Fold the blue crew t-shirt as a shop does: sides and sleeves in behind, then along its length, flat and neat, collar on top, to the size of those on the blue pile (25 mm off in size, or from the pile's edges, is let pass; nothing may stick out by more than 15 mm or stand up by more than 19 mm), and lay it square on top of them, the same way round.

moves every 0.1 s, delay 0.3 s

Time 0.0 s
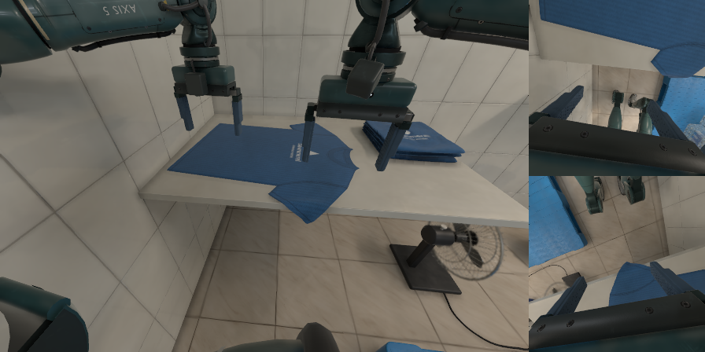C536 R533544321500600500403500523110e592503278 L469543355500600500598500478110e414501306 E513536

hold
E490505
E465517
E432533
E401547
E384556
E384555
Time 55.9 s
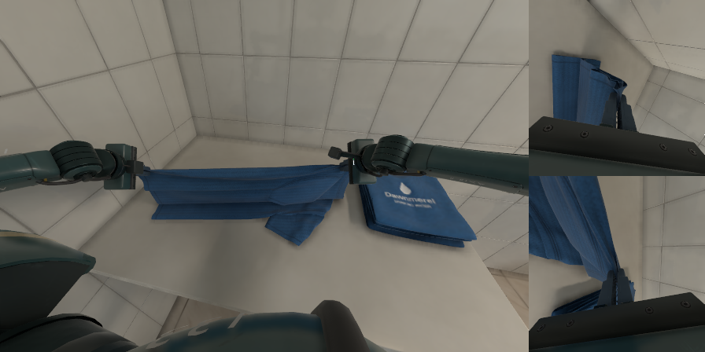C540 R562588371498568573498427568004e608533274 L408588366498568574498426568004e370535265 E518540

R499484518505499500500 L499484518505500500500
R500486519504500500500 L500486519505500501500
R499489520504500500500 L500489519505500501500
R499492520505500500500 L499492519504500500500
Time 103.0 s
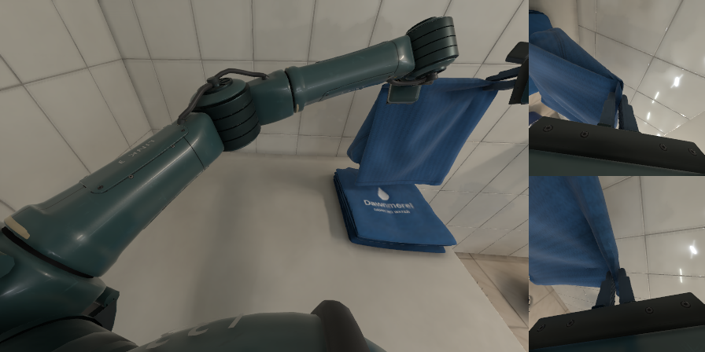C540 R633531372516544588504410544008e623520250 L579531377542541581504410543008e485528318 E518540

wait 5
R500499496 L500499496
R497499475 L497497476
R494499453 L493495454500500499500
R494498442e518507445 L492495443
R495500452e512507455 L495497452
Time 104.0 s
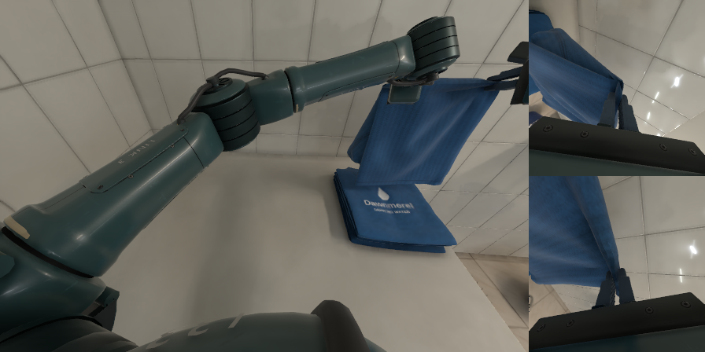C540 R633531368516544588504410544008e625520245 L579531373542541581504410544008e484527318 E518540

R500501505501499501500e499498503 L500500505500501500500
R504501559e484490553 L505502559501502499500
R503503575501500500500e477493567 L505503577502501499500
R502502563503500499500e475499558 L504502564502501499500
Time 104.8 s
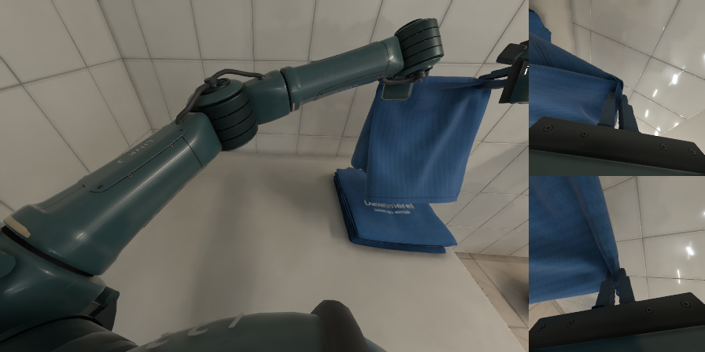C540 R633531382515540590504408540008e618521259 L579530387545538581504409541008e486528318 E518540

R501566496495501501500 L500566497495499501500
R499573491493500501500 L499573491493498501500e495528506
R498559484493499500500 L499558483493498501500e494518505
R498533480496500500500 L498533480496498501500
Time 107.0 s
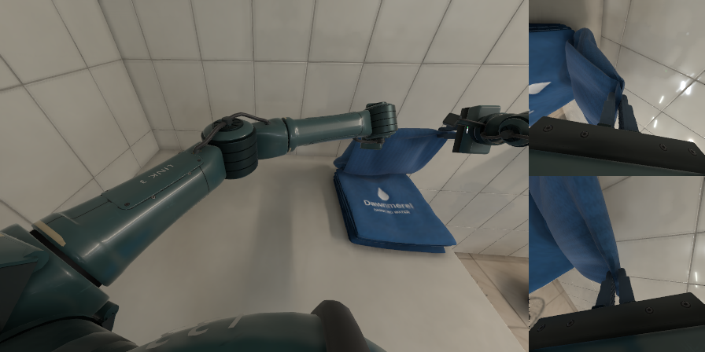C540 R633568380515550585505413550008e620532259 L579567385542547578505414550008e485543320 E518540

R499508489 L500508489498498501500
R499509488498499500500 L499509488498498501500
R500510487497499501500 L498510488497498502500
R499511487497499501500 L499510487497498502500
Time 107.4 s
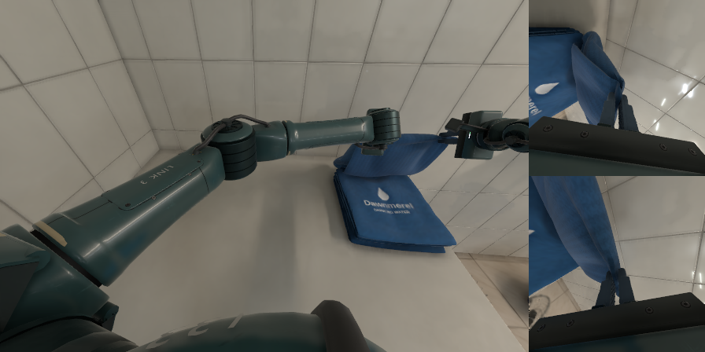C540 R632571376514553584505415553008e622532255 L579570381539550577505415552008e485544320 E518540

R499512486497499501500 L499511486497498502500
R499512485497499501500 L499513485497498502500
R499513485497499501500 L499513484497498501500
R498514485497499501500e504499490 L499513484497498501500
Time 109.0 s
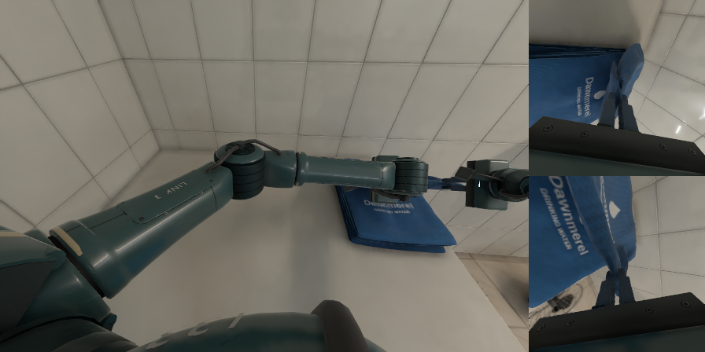C540 R631595350508568573507427567008e630537238 L577594355525566571507426567008e488553316 E518540

R498516487497500501500 L498516487497499502500
R499515488497500500500 L498515488497499501500
R500515489497500500500 L499515489497499501500
R499515490497500501500 L499514490497499502500
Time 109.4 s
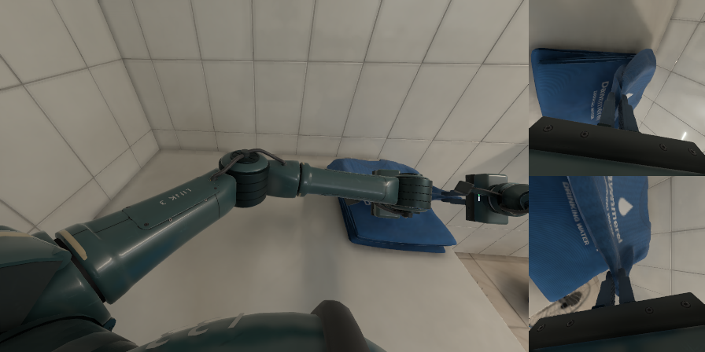C540 R630602344507571570507430571008e631539235 L576601350521570568507429570008e490556315 E518540

R499514490497499501500e500500499 L500513490
R499512491 L500512490498499501500
R499510492498500500500 L499512491498499501500
R500511492 L499511493498499501500
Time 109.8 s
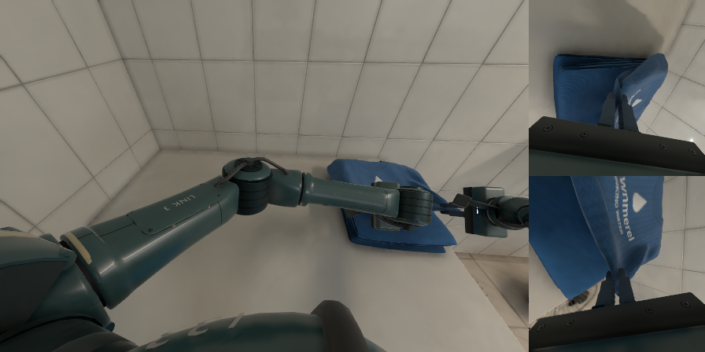C540 R630609340506574567507433574008e631540234 L576607345519573565507433573008e491559313 E518540

R500510494498500500500 L499509494498500501500
R499508495 L500508494
R499506496499500500500 L500506495499500500500
R500504497 L500503497
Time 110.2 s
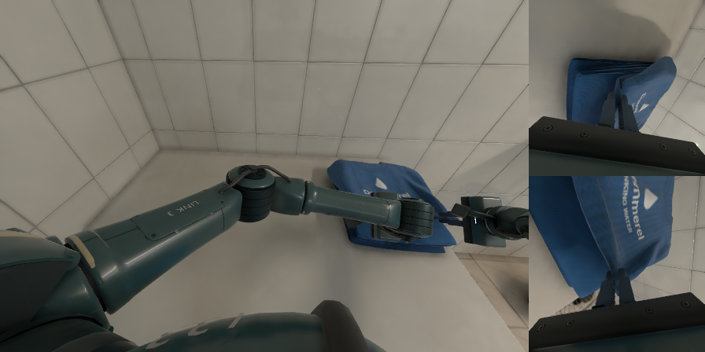C540 R630614336506576565507435575008e631541233 L576613341517575564507435575008e492562311 E518540

L500501499
hold
hold
hold
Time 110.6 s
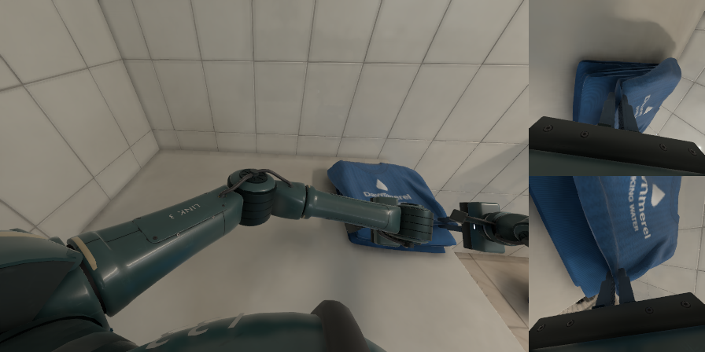C540 R629616335506576564507435576008e631541233 L575615340517576563507435576008e492563311 E518540

R500497503 L500497503
R500494507501500500500 L500494507
R501492509 L501492510501500499500
R501491510502501499500 L501492510502500499500
R501490511503501499500 L501491511503501499500e498500502
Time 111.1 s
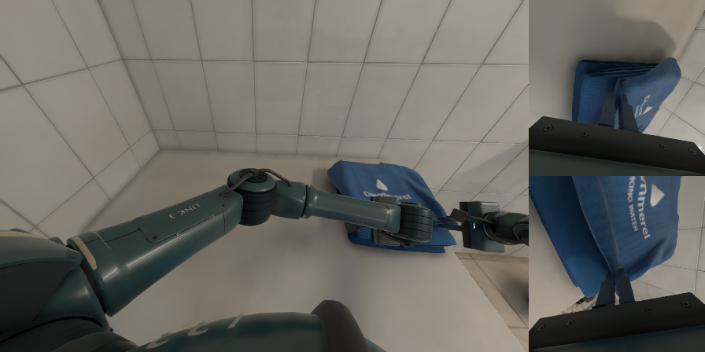C540 R629615336506576565507435576008e631541233 L576614341517576563508435576008e492562311 E518540

R501490511503500500500 L501489512503501498500
R501488512503500499500 L501488512503501498500
R501487513503500499500 L502487514503501498500
R501486514503500500500 L502486514503501499500
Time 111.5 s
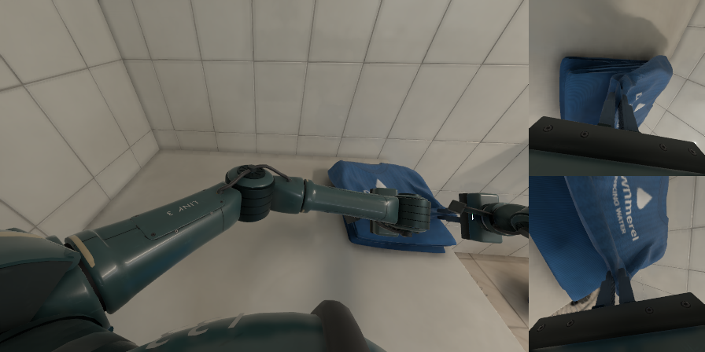C540 R630611341507573567507432573008e631541235 L576610346519573565507433574008e491561312 E518540

R501485514503500500500 L501485514503501499500
R501484514503500499500 L501485514503502498500
R501483514503501499500 L501484514504502498500
R500482514503501499500 L500482514503501498500
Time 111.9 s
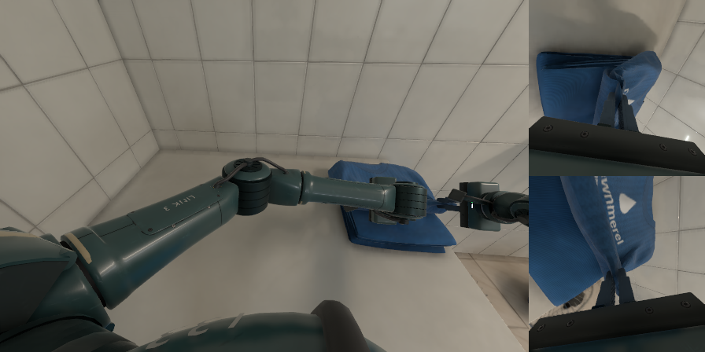C540 R630605347507570571507429570008e630540238 L577603352521570568507429570008e490558314 E518540

R500482514503500499500e497491508 L500481514503501499500
R499481513503500500500e497491508 L500480513503501499500
R499479512503500500500 L500480512502501499500
R499479510 L499479512502501499500
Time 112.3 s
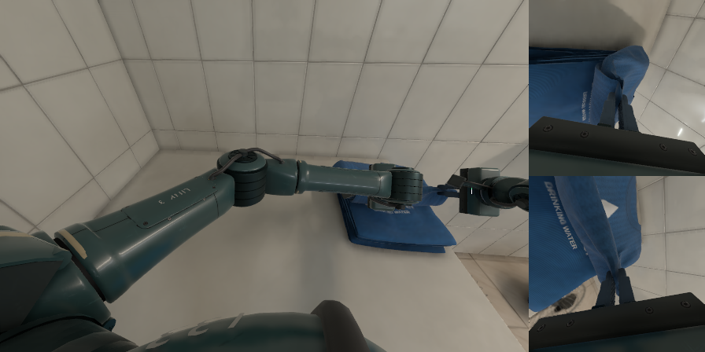C540 R631597353509567574506426567008e629537242 L577596358525566571506426567008e489554316 E518540

R499477509501500500500 L498478511501501499500
R497476509501500500500 L497477508501501499500
R497475508 L497475507500501499500
R497473507 L497472508500501499500
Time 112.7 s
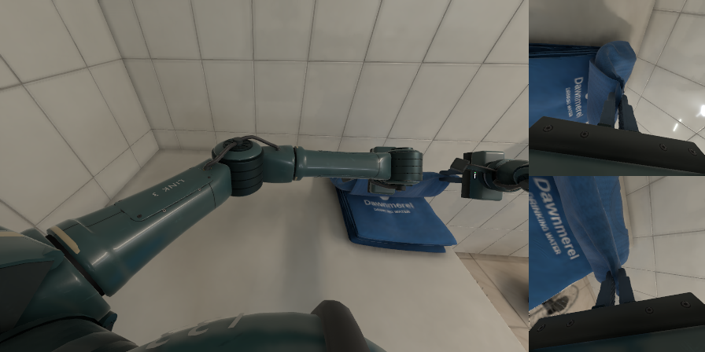C540 R630587358509565576506424565008e628534244 L576586363527564572506424565008e487549318 E518540

R497470506 L497470508
R496468505500501500500 L497468507500501499500
R496466505 L496467507
R496465505 L496466507500502500500
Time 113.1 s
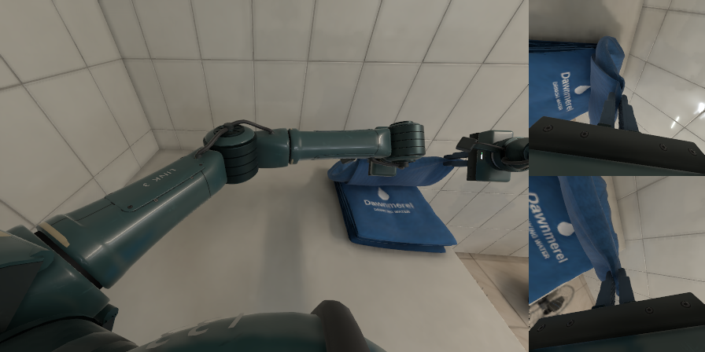C540 R629575361509565576506424564008e627530245 L575574366529563572506424564008e485543320 E518540

R496466505500501500500 L496465508500502499500
R494466504e495484505 L495466507500502499500
R493466504500501500500 L494467507500502500500
R494469503500502500500 L493469507501502500500
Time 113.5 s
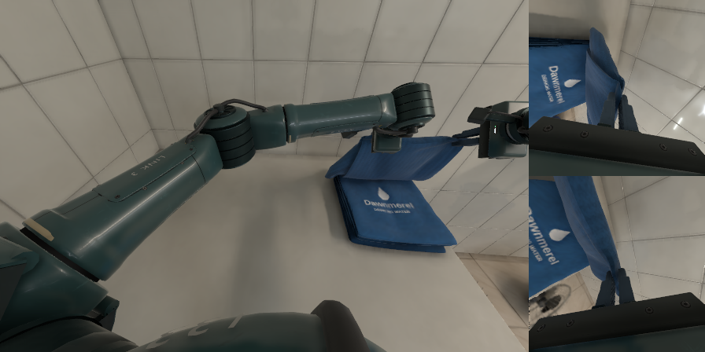C540 R627560363510565576507424564008e625525247 L573559369531563571507424564008e483536321 E518540

R493473503500502500500 L493472507501502499500
R491475503501502500500 L491476506500502499500
R489479502 L490479505500502500500
R488484501500502500500 L489484505500502500500
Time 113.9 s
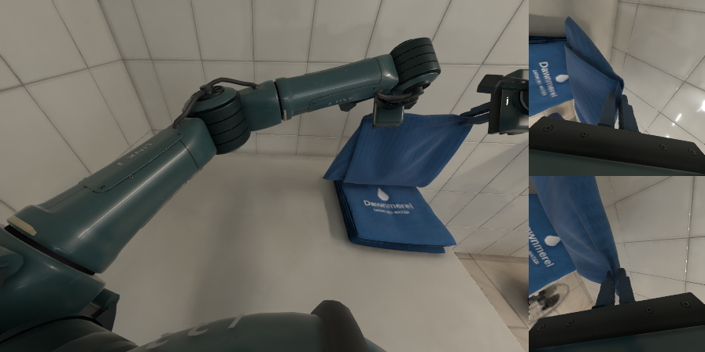C540 R624547365511565575509424564008e623520249 L570546372534563570509424564008e480530321 E518540

R486488500499503501500 L488488505499502500500
R481490499498503501500 L482490506498503501500
R476491498497503501500 L477490507497503502500
R471492497495504502500 L473491508496503503500
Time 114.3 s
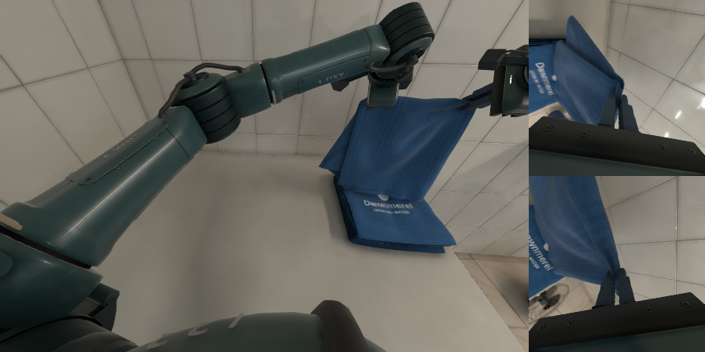C540 R618540365513565575512424564008e620516251 L566539374536563569511424564008e476527323 E518540

R468493497494505502500e485483511 L471493507494503504500
R466494497493506502500 L469494508494503505500
R466495496493506503500 L469494508494504505500
R467496496494506503500 L470496508494505504500
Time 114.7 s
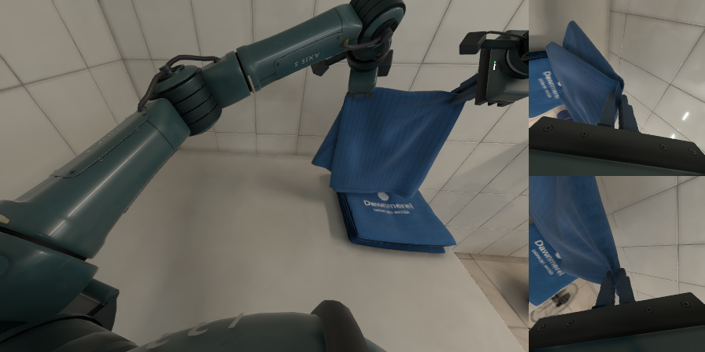C540 R606536364516570569517429568008e616510255 L554535377536569563517429568008e467525325 E518540

R468498496494506503500 L472498508494505504500
R469499496494506503500 L474499508495505504500
R471500497495506503500 L476500508495505504500
R473501497495506503500 L477501508495505503500
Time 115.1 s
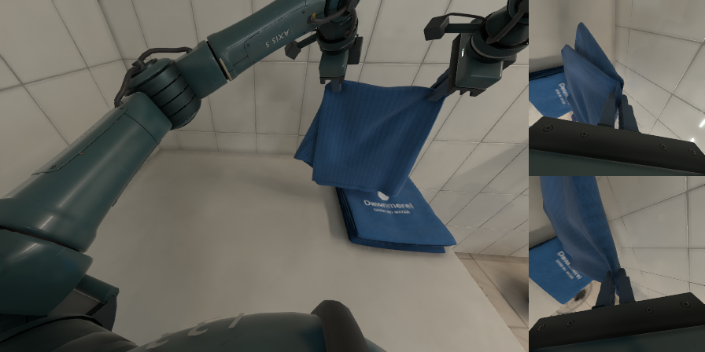C540 R592534363519577560527437573008e608504261 L541533381535577553527437573008e459524327 E518540

R474502497495506503500 L478502508495505503500
R474503497495506503500 L479503508496506503500
R474504497496506503500 L481504508496506504500
R475505497496506503500 L481505508496505504500
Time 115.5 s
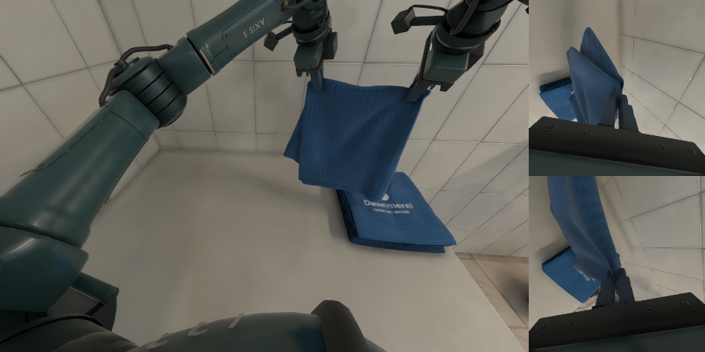C540 R579535361521583552536444574008e601501266 L531533384535582545536444575008e453524328 E518540

R477505497496506503500 L483504507496506503500
R478505497496506503500e484495508 L483505507497506503500
R478506497497506503500 L484506506497505503500
R479506497497505503500 L485506506497505503500
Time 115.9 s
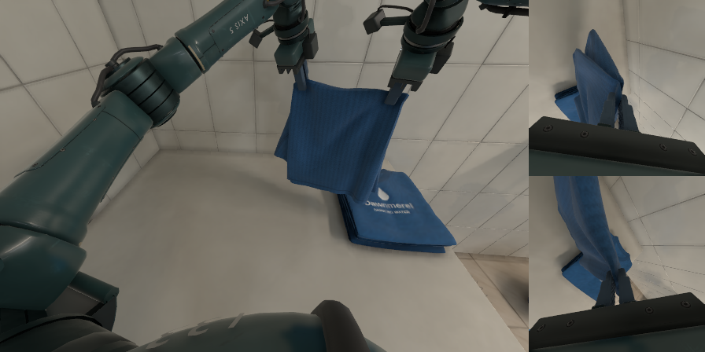C540 R568537360522587545545450574008e593500271 L523535388535587536545451574008e451524328 E518540

R480506497497505503500 L486506506497505503500
R482506498497505503500 L487506506497505503500
R483506498497505503500 L488506505497505502500
R484506498498505503500 L490506504498505502500
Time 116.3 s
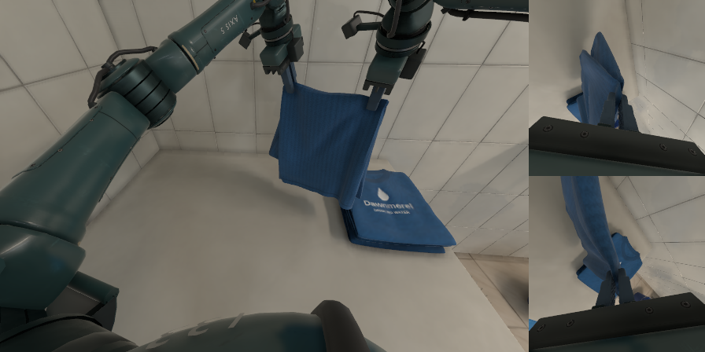C540 R559539359521590539553456572008e587499275 L516538391533590529553456573008e450524328 E518540

R485505498498504502500 L491505504498504502500
R487504498498503502500 L492505504498503502500
R489504499499503502500 L493504503499503502500
R494503499 L496502502
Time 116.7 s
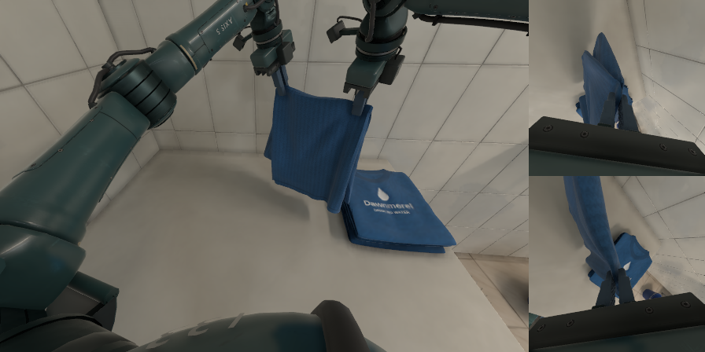C540 R552542358521592534560461570008e582500278 L511541393533592524560461570008e450524328 E518540

hold
hold
R500499500
hold
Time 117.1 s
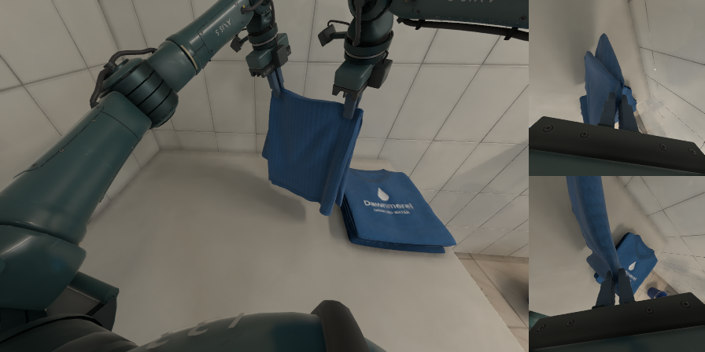C540 R549543358520592532563463568008e580500279 L509542394532592522562463569008e451524328 E518540

hold
hold
hold
hold
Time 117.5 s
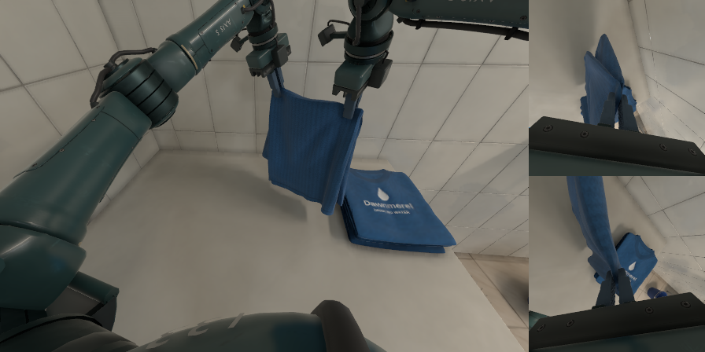C540 R549543358520592532562463569008e580500279 L509542394531592522562463569008e451524328 E518540

hold
hold
hold
hold
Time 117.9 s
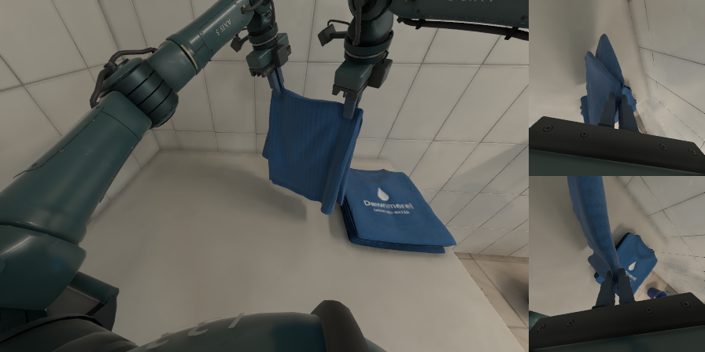C540 R549543358520592532562463569008e580500279 L509542394532592522562463569008e451524328 E518540

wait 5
R504503504500501499500 L503504504501501499500
R507507507501501498500 L507508507502501498500
R508510508502500498500 L508510508502501498500
R508511508503500498500 L507511508502500498500
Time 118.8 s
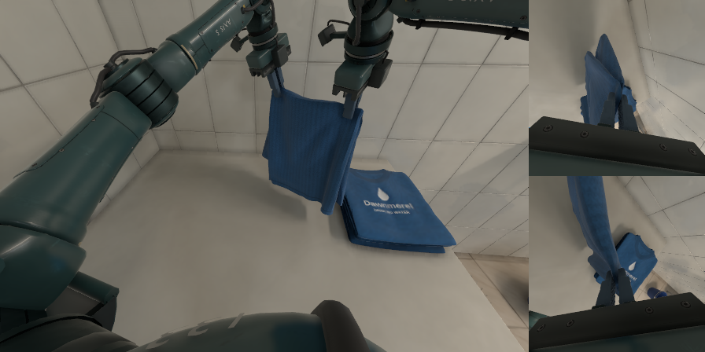C540 R550543358521592532563462568008e580500279 L510542394532592522562462568008e451524328 E518540

R506512506503500498500 L506512506503500498500
R503513504502500498500 L504513503
R499514499501500499500 L499514499501500499500
R495514494 L495514495e484516503
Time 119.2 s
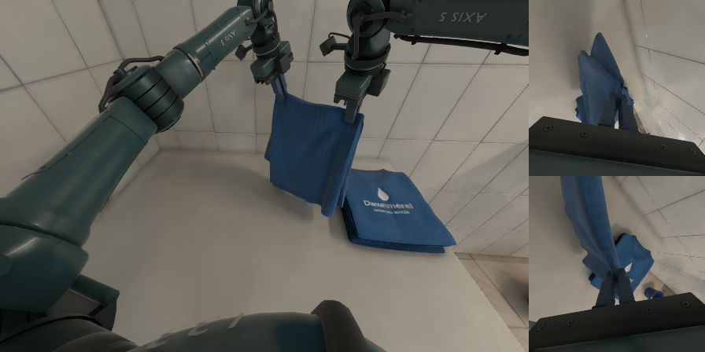C540 R553548362524590536561458567008e581502280 L513547398535590525561458567008e452527329 E518540

R491514489 L490514490
R487514485 L486513486
R485512483 L484512483
R484509483 L484510482
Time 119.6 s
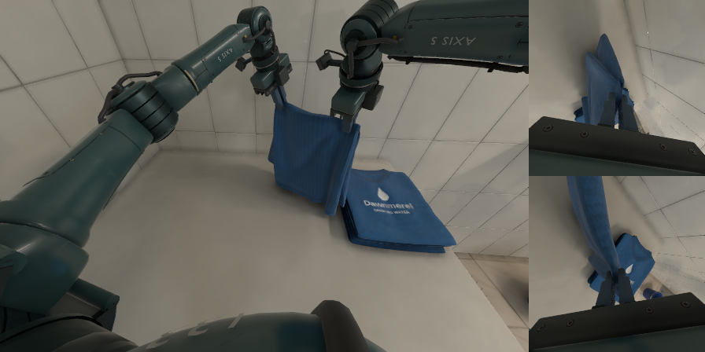C540 R551555359525590536561456566008e582504280 L511554395536590526561456566008e445534330 E518540

R483509481499500501500 L483509481
R481509480e496494498 L482508481499500501500
R482509480499500501500 L482509481
R482511480 L482511480498500501500
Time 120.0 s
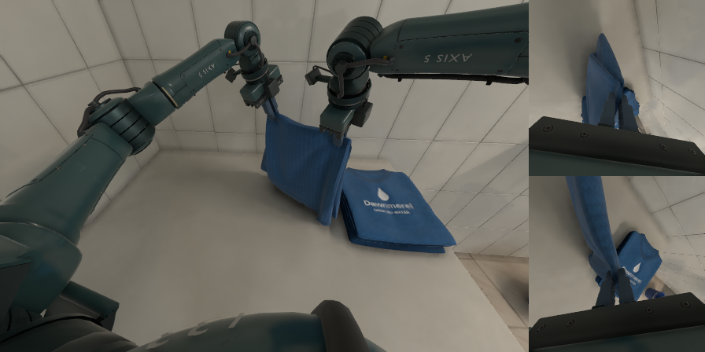C540 R544560352524590536561457567008e583503279 L504559388536590526561456566008e432539329 E518540

R483514481499500501500 L482513481
R483516482499500501500 L483515482
R483517482498500502500 L483517482499501501500
R484519482 L484519482498501502500
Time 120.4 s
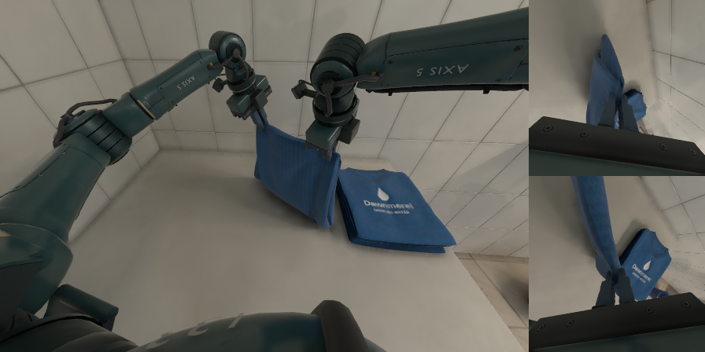C540 R536565343523591536561458567008e581501279 L496564379534591525561458567008e421543326 E518540

R484521482498500501500 L484520483498500502500
R484522482498500502500 L484522483498500501500
R484523482498501502500 L484523483498500501500
R485524482498501502500 L484524483498500502500
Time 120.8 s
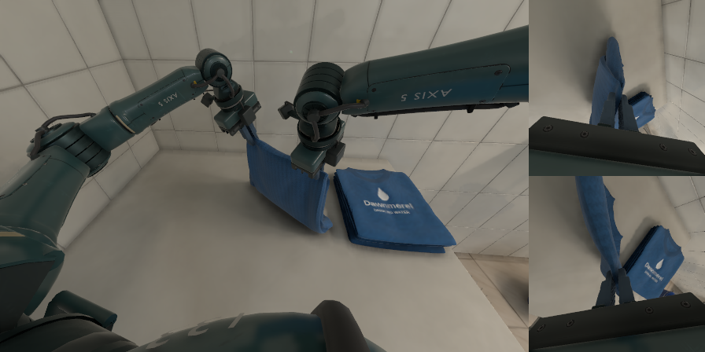C540 R529573335522592533562461568008e579503281 L489572371533592523562461567008e411547322 E518540

R485525483498500502500 L484525483498500502500
R485525483 L485525483498500501500
R485525483498500501500 L485525483498500501500
R484525483498500502500e488508507 L484525483498500502500
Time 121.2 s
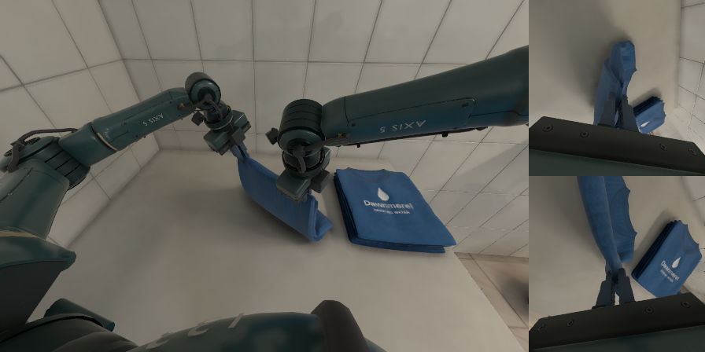C540 R522584328519593531563464569008e576506284 L482583364531593521563464569008e403551316 E518540

R485524484498500502500 L485524484498500502500
R486524484498500502500 L485524484498500502500
R485523484498500502500 L485523484498501502500
R485522483498500502500 L485522484
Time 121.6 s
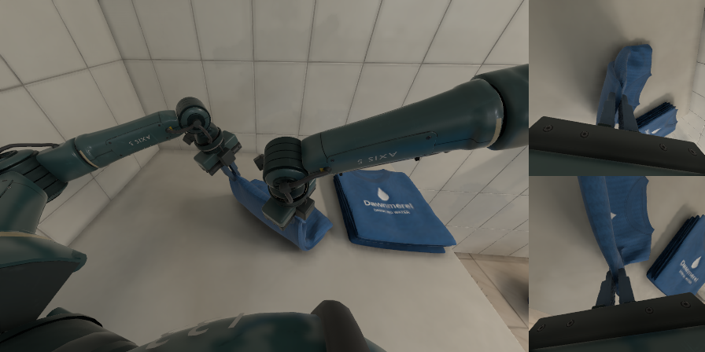C540 R515595320518594529564467569008e570510287 L475593357529594518564467570008e395554310 E518540

R486521484 L485521484498500501500
R486521485499500501500 L486521484498500501500
R486520485498500502500 L487520485499500501500
R487519485 L487520486499500502500
